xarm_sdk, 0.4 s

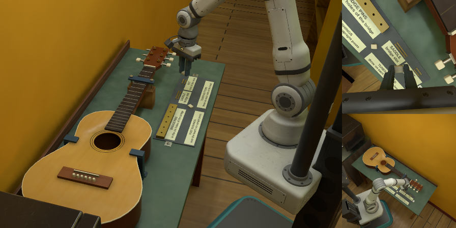R 495 18 113, 0 0 -100, 100 -7 0, 19. Base. Camera -342 1083 940, 51 -61 -61, -74 -67 5
arm.set_servo_cartesian([495.5, 17.8, 112.7, -180.0, 0.2, 86.1])
arm.set_gripper_position(145)
base.move(0.0, 0.0, 0.0)

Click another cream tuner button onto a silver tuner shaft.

arm.set_servo_cartesian([568.0, 24.1, 143.6, -179.9, 0.2, 68.5])
arm.set_gripper_position(0)
base.move(-0.1, 0.0, 0.0)
